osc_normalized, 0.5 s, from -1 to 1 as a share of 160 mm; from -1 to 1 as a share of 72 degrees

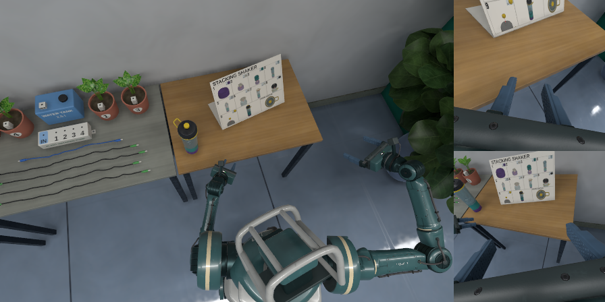R 481 -347 1220, 62 53 -58, 65 -76 0, 110. L 498 147 916, 76 -30 -58, -37 -93 1, 40. Base. Camera 48 186 2194, 38 -2 -93, 3 -100 3

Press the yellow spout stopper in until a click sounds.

done
